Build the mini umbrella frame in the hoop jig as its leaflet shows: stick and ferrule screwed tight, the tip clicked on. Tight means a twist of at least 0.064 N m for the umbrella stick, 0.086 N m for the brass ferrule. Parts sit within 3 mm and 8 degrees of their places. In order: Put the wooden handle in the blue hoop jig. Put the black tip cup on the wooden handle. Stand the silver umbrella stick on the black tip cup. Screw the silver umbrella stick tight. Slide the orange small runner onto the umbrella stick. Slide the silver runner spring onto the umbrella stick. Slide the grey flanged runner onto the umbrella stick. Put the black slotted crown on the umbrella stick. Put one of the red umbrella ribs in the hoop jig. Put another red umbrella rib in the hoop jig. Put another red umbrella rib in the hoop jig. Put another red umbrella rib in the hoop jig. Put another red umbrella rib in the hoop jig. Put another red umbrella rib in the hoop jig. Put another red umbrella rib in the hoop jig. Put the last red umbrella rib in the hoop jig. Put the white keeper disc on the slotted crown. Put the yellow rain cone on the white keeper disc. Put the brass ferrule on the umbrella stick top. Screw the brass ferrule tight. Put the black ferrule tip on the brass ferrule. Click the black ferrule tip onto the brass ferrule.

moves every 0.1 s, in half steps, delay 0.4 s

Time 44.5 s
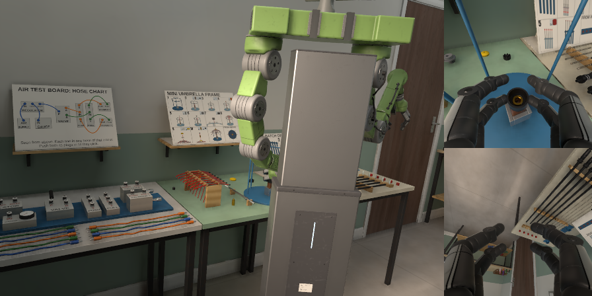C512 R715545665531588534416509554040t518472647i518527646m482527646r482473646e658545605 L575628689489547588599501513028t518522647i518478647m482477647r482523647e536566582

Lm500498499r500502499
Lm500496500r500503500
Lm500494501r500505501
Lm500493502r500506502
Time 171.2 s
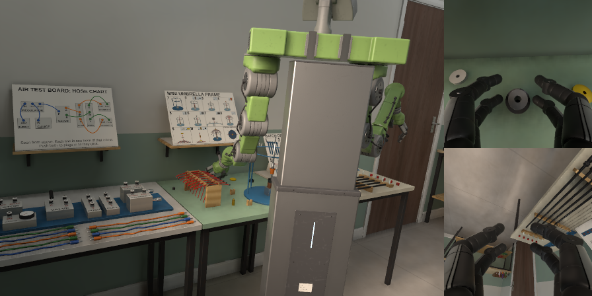C512 R715560665532588534416509554040t518472647i518527646m482527646r482473646e658560605 L499644732468566568591500542050t519533647i518467647m482467647r482533647e530579615

Lt500488500i500512500m500512500r500488500
Lt500496499i500506499m500506499r500494499
Lt500498500i500502500m500501500r500499500
Lt500497500i500503500m500504500
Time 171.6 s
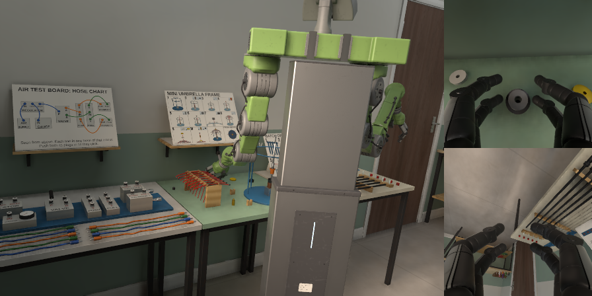C512 R715560665532588534416509554040t518472647i518527646m482527646r482473646e658560605 L499643732468565568591500542047t519531647i518469647m482468647r482532647e530579616

L499500498t500493499i500508498m500508498r500492498
Lt500489497i500516495m500515496r500484496
Lt500486494i500520492m500520492r500478492
Lt500503501i500496502m500502501r500498501
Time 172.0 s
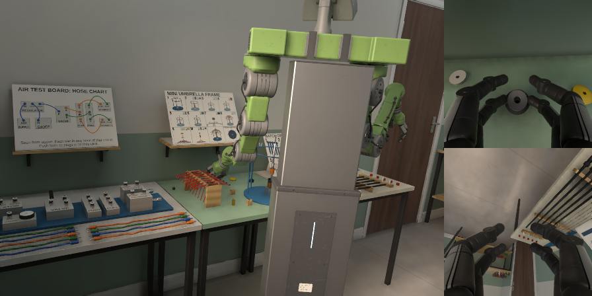C512 R715560665531588534416509554040t518472647i518527646m482527646r482473646e658560605 L499643732468565568591500542031t519524647i518477647m482476646r482524646e530579616

hold
Lr500497501
Lm500503500r500497500
L499502498r500496499
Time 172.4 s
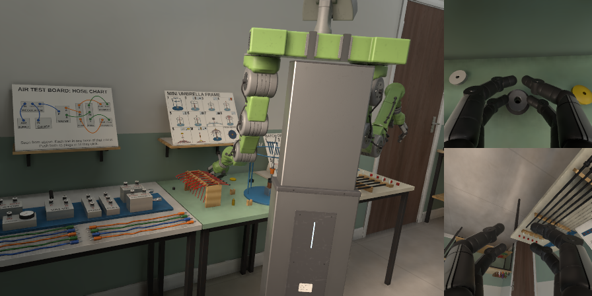C512 R715560665531588534416509554040t518472647i518527646m482527646r482473646e658560605 L499643732468565569591500542001t519510643i518493641m482478646r482522646e530579616

Lm500504499
Lr500496499
Lm500505499r500495499
hold
Lm500505498
Lm500506498
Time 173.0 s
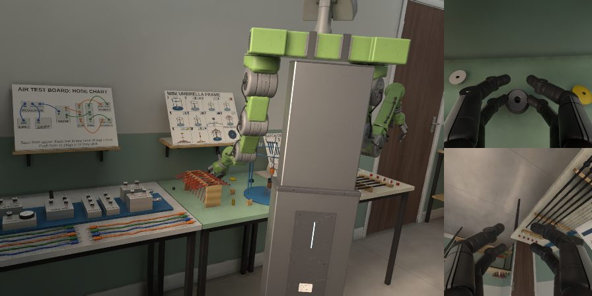C512 R715560665531588534416509554040t518472647i518527646m482527646r482473646e658560605 L499643732468565569591500542024t519520646i518480647m482478647r482522647e530579616

L500496493r500494498
L505488485m500506498
L516478468504500502500
L528472449509500504500m500507498r500493498
L543476426520500507500
L552478414528502512500
L551480410528500512500m500508498r500492498
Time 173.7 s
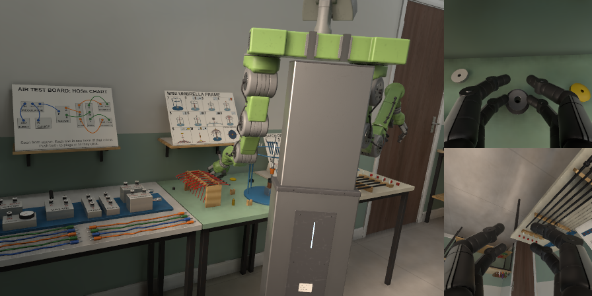C512 R715560666532588534416509554040t518472647i518527646m482527646r482473646e658560605 L500642730468565569591500542024t519520646i518480647m482478647r482522647e530579614

L545470418520496511500
L525446439501488506500
L505420458479480500500
L490400471463476496500m500509498r500491497
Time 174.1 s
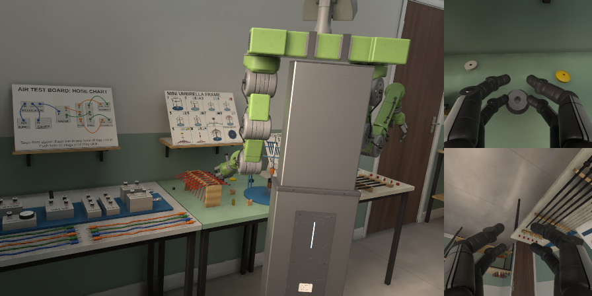C512 R715560665532588534416509554040t518472647i518527646m482527646r482473646e658560605 L509637714465553577591500542024t519520646i518480647m482478647r482522647e534585594

L485394474453472495500
L491392477452472493500m500509497
L503392482458472492500r500491497
L524396486467474491500m500510497
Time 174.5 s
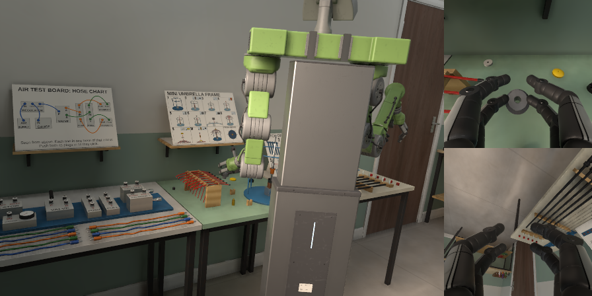C512 R715560665531588534416509554040t518472647i518527646m482527646r482473646e658560605 L513624702456555570586505551024t519520646i518480647m482478647r482522647e535585581

L544400488475476494500r500490497
L557404490483478494500
L565408492488480495500m500510497
L575418493498486497500r500489497
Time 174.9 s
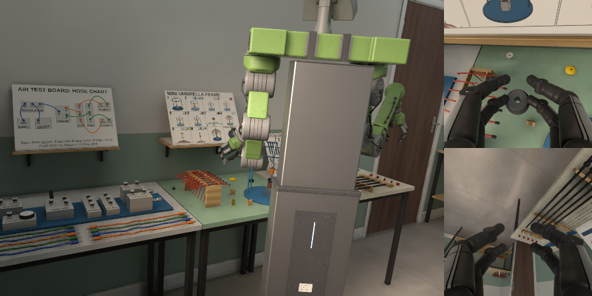C512 R715560665532588534416509554040t518472647i518527646m482527646r482473646e658560605 L512603697448575541576518562024t519520646i518480647m482479647r482522647e536580595

L583428495509490499500
L590436496517492502500m500511497
L593438496522494501500
L596442497523496503500r500488497
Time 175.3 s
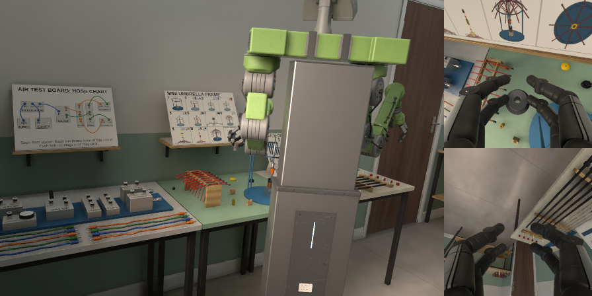C512 R715560665532588534416509554040t518472647i518527646m482527646r482473646e658560605 L522586695446580527568523570024t519520646i518480647m482479647r482522647e541569610

L593444496523496503500
L591444497523496503500r500488496
L584448497523498503500m500512496r500488496
L565460497517498502500
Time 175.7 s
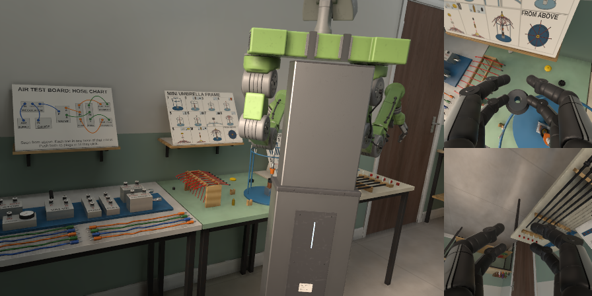C512 R715560665532588534416509554040t518472647i518527646m482527646r482473646e658560605 L544570694444576534564513576024t519520646i518480647m482479647r482522647e549562612

L542472496512498500500
L520486498m500513496r500487496
hold
hold
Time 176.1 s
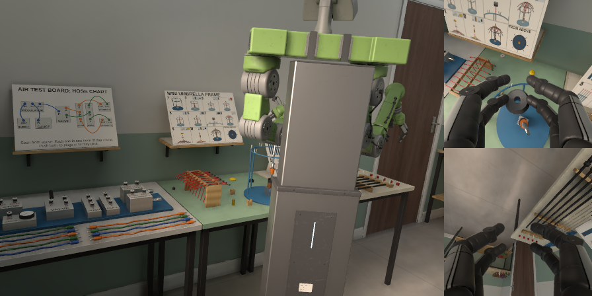C512 R715560665532588534416509554040t518472647i518527646m482527646r482473646e658560605 L563559694441568544562503579024t519520646i518480647m482478647r482521647e559557614

Lm500514496r500487495
Lr500486495
hold
L498498497m500514495
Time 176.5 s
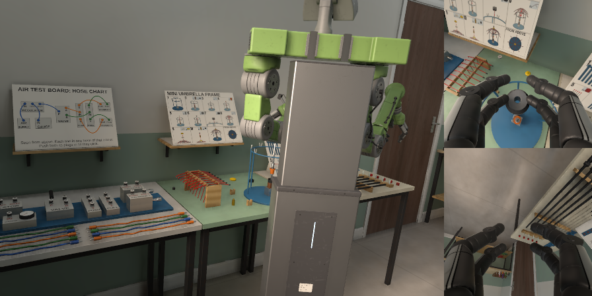C512 R715560665531588534416509554040t518472647i518527646m482527646r482473646e658560605 L567556694441566546561500579024t519520646i518480647m482478647r482522647e562555614

Lm500515495
L495498496
Lr500485495
hold
L499498498m500516494
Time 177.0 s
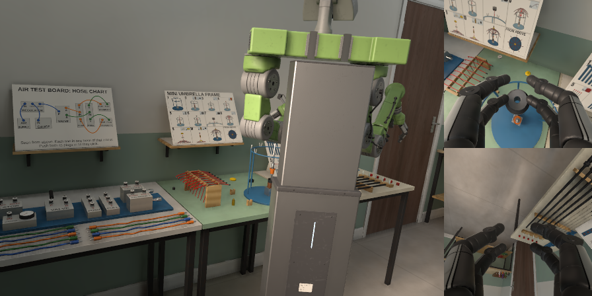C512 R715560665531588534416509554040t518472647i518527646m482527646r482473646e658560605 L567556694441566546561500579024t519520646i518480647m482478647r482521647e562555614

L502498496r500485494
L507500491
Re501498502 L515502486r500484494e508506498
L524504481m500516494
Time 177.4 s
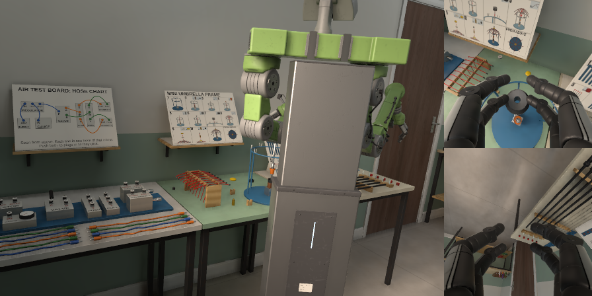C512 R715560665531588534416509554040t518472647i518527646m482527646r482473646e658560605 L566556694441566546561500579024t519520646i518480647m482478647r482521647e562555614

L526506480m500517494
L519510484r500483494
L510516489
L501520495
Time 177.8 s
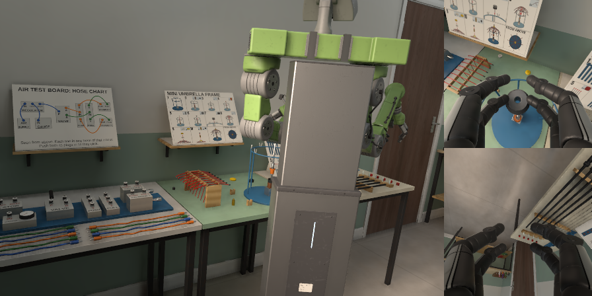C512 R715560665531589534416509554040t518472647i518527646m482527646r482473646e658560605 L569557693441566546561500579024t519520646i518480647m482479647r482522647e563555614

L499524498r500482494
L497526499m500518494
L497528499
L498530497r500481493
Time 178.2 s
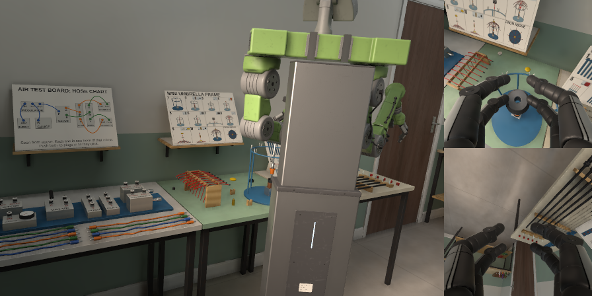C512 R715560665531588534416509554040t518472647i518527646m482527646r482473646e658560605 L573560690440566546561500579024t519520646i518480647m482479647r482522647e564556612

L498526497m500518493
L498520497
L497510499m500519493
Lr500480493
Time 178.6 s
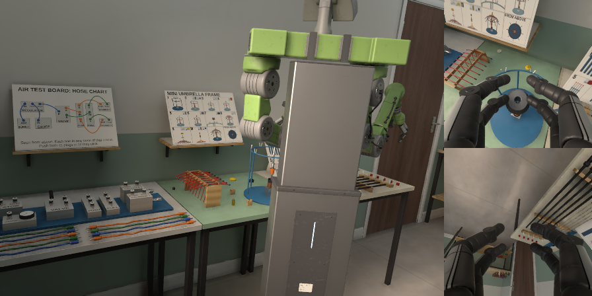C512 R715560665531588534416509554040t518472647i518527646m482527646r482473646e658560605 L573566690441566546561500579024t519520646i518480647m482479647r482522647e564559611

hold
L498498497
hold
L498500497m500520493r500479493
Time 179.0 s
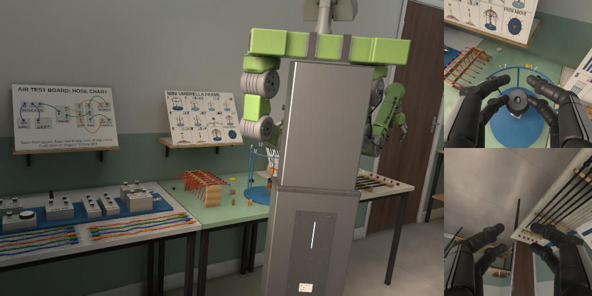C512 R715560665531588534416509554040t518472647i518527646m482527646r482473646e658560605 L573569690441566546561500579024t519520646i518480647m482479647r482522647e563562611

Lr500479492
L500504496
L500506496m500520492r500479492
L500506496r500478492
L499506498m500521492
L499506498
L498506497r500478491
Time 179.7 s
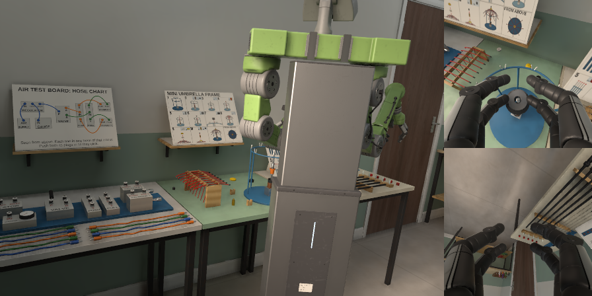C512 R715560665531588534416509554040t518472647i518527646m482527646r482473646e658560605 L573570690441566546561500579024t519520646i518480647m482478647r482522647e563562610

L498508497
Lm500522492r500477491
hold
Lm500522491
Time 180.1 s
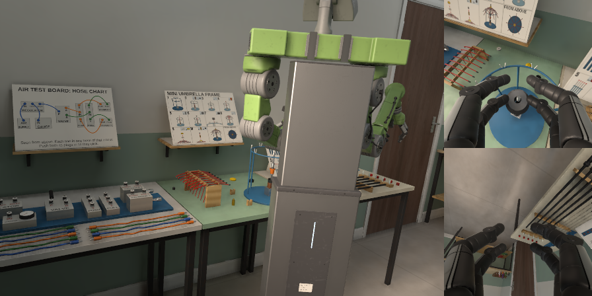C512 R715560665531588534416509554040t518472647i518527646m482527646r482473646e658560605 L573571690441566546561500579024t519520646i518480647m482478647r482522647e563562610

hold
L497506499m500523491
L497504499
L497500499r500476491
L496496498
L496492498m500524491
L498492497r500476490
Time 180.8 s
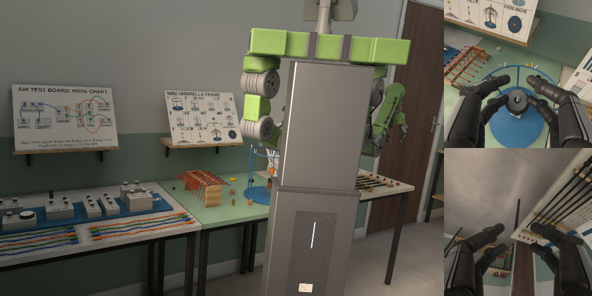C512 R715560665531588534416509554040t518472647i518527646m482527646r482473646e658560605 L574571690441566546561500579024t519520646i518480647m482478647r482521647e563563610

L498494497m500524490
Lr500475490
hold
Lm500525490
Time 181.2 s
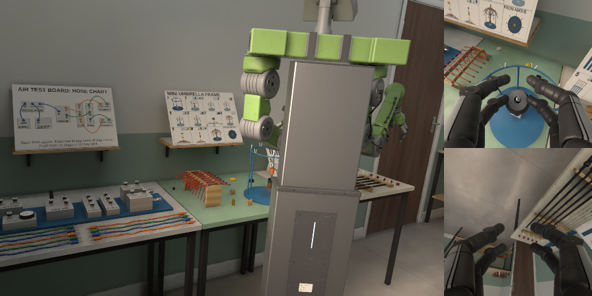C512 R715560665531588534416509554040t518472647i518527646m482527646r482473646e658560605 L573570690441566546561500579024t519520646i518480647m482478647r482521647e563562610

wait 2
L497500499r500474489
L497502499
L497504499m500526489
L497506499
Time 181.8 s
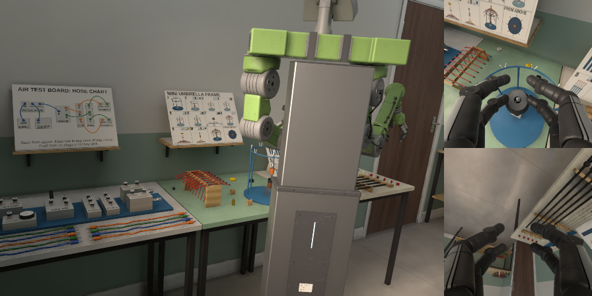C512 R715560665531588534416509554040t518472647i518527646m482527646r482473646e658560605 L573570690441566546561500579024t519520646i518480647m482478647r482521647e563562610

L497506499
L497506499
Lm500527489r500473489
L498500497r500473488
L498500497
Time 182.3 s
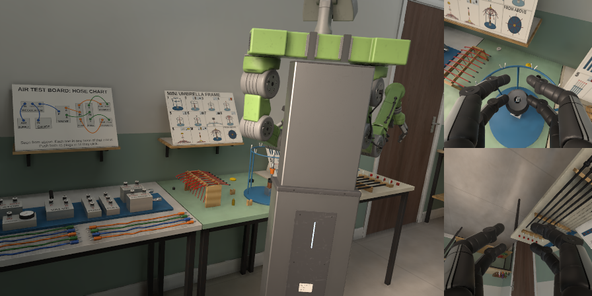C512 R715560665531588534416509554040t518472647i518527646m482527646r482473646e658560605 L573571690441566546561500579024t519520646i518480647m482478647r482521647e563562610

Lm500527488
hold
Lm500528488
L499504498r500472488
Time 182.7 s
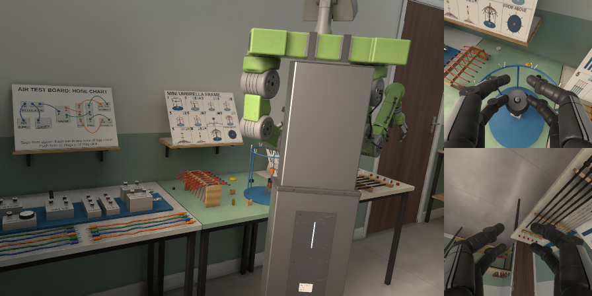C512 R715560665531588534416509554040t518472647i518527646m482527646r482473646e658560605 L573572690441566546561500579024t519520646i518480647m482478647r482521647e563563610

L499512498
L498528497
L498544497r500472487
L498556497m500529487
L499560498r500471487
L499562498
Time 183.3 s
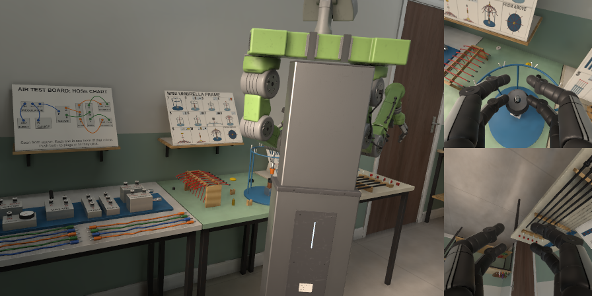C512 R715560665531588534416509554040t518472647i518527646m482527646r482473646e658560605 L573573690441566546561500579024t519520646i518480647m482478647r482521647e563563610

L499560498
L498550497
L498536497m500530487
L498524497r500471486
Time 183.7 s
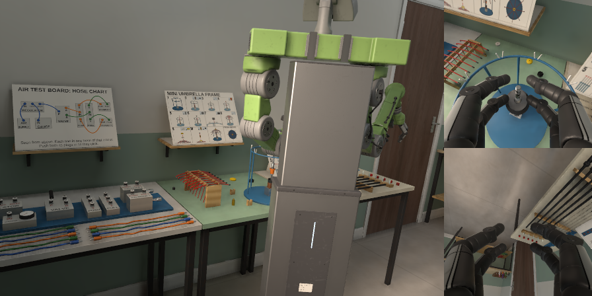C512 R715560665531588534416509554040t518472647i518527646m482527646r482473646e658560605 L573584690440566546561500579024t519520646i518480647m482478647r482521647e561568608

L499512498m500530486r500470486
L499504498
hold
Lm500531486
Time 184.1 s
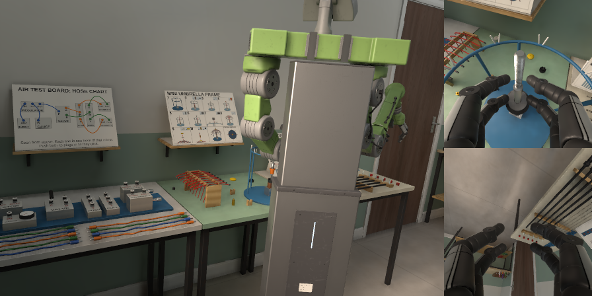C512 R715560665531588534416509554040t518472647i518527646m482527646r482473646e658560605 L573595690440566546561500579024t519520646i518480647m482478647r482521647e560572607

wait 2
Lt500506500i500494500m500526487r500475487
Lt500511500i500489500m500520489r500481489
Lm500518490r500483490
Lm500516491r500484491
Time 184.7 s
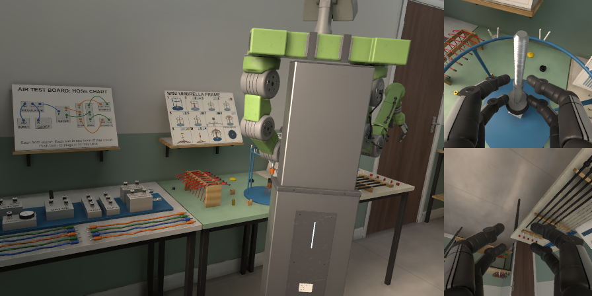C512 R715560665531588534416509554040t518472647i518527646m482527646r482473646e658560605 L574597690441566546561500579024t519520646i518480647m482478647r482522647e559573606

Lm500515492r500485492
Lm500513494r500486494
Lm500512495r500488495
Lm500510496r500489496
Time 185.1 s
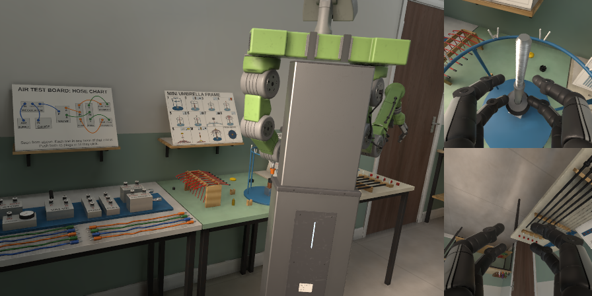C512 R715560665531588534416509554040t518472647i518527646m482527646r482473646e658560605 L574597690441566546561500579043t519530646i518471647m482478645r482523645e559573606

Lm500509497r500490497
Lm500507498r500492498
L500496496m500506499r500494499
L507490491m500504500r500495500
L514478485m500503500r500497500
L523466480500502500500m500501500r500499500
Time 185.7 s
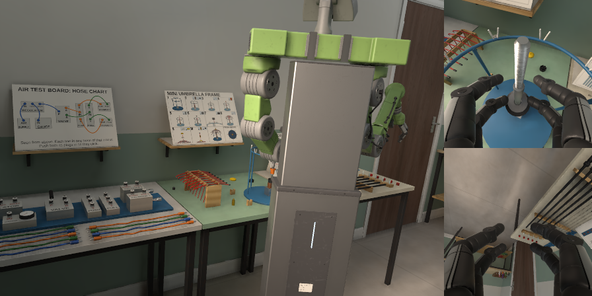C512 R715560665531588534416509554040t518472647i518527646m482527646r482473646e658560605 L574597690441566546561500579046t519531646i518469647m482478644r482523644e559573606

L523448480497504499500t500502500i500498500m500497501r500502501
L512428486495506499500m500491502r500508502
L500408496489510497500m500490502r500510502
L492394502486514496500m500492501r500509501
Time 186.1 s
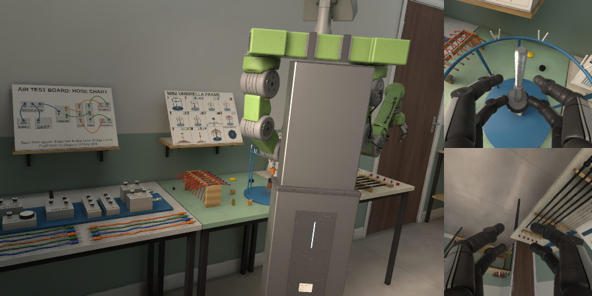C512 R715560665531588534416509554040t518472647i518527646m482527646r482473646e658560605 L576594688441566546561500579046t519531646i518469647m482478645r482522645e560572606

L487388505484518496500
L485388506481520495500
L485400506481518495500
L490428503486514496500
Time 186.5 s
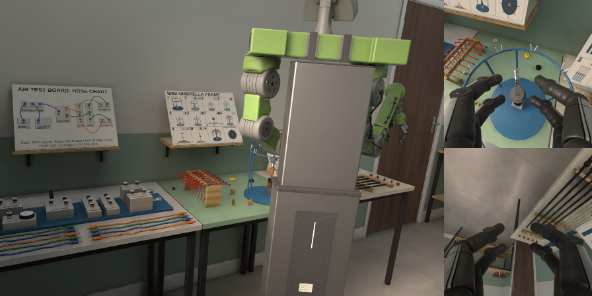C512 R715560665531588534416509554040t518472647i518527646m482527646r482473646e658560605 L579578686445570546567503575049t519533646i518468647m482470646r482529646e562566607

Re501502502 L494456501492510498500e490442499
hold
L496494498
hold
